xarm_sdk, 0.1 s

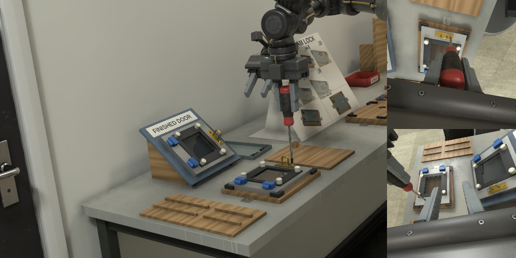R 524 -160 194, 33 77 -54, 92 -39 0, 38. L 439 -46 177, -2 2 -100, -86 51 3, 30. Base. Camera 395 1465 560, 18 -95 -27, -98 -16 -11
right.set_servo_cartesian([523.8, -159.8, 193.6, 179.6, -57.3, 67.2])
right.set_gripper_position(296)
left.set_servo_cartesian([439.3, -45.8, 176.7, 178.5, 0.3, -120.7])
left.set_gripper_position(234)
base.move(0.0, 0.0, 0.0)

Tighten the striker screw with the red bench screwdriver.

right.set_servo_cartesian([523.7, -159.7, 193.8, 179.6, -57.3, 67.3])
left.set_servo_cartesian([439.5, -45.8, 180.0, 178.6, 0.4, -101.4])
left.set_gripper_position(1)
